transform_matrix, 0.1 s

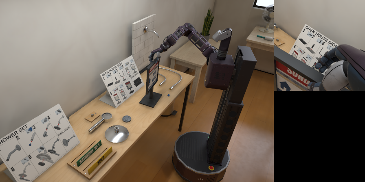R 525 4 365, 8 34 -94, 98 -17 2, 29, tips 13 17 104, 17 60 105, 4 59 105, -11 59 103, -23 58 92. Base. Camera 351 1523 1161, 16 -80 -58, -98 -21 3
matrix: 0.156 0.984 0.081 0.525 0.925 -0.174 0.337 0.004 0.346 0.022 -0.938 0.365; gripper: 0.029; thumb: 0.013 0.017 0.104; index: 0.017 0.060 0.105; middle: 0.004 0.059 0.105; ring: -0.011 0.059 0.103; little: -0.023 0.058 0.092
base: 0.000 0.000 0.000

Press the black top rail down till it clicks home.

matrix: 0.156 0.985 0.080 0.525 0.925 -0.174 0.337 0.005 0.345 0.021 -0.938 0.365; gripper: 0.032; index: 0.017 0.062 0.105; middle: 0.004 0.062 0.105; ring: -0.011 0.063 0.102; little: -0.023 0.064 0.092
